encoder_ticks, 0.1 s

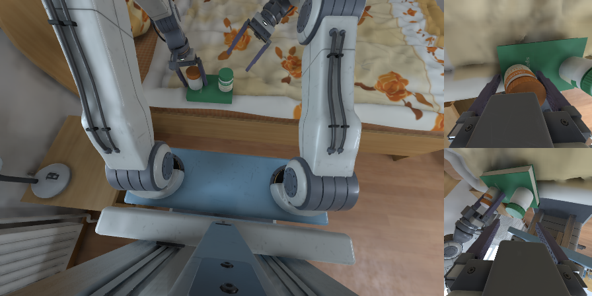R joints -4 59 52 39 106 19, 724 -5 196, -57 56 -60, -42 -83 -38, 80. L joints 4 31 109 15 41 -14, 694 171 95, 1 -17 -98, 3 -98 17, 80. Torso joints 340. Camera 216 6 590, 36 4 -93, 10 -99 0
1999,2720,2639,2489,3257,2263,80,2093,2404,3291,2224,2513,1889,80,340

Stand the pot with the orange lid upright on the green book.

2015,2811,2578,2525,3296,2251,80,2093,2405,3291,2223,2512,1888,80,340
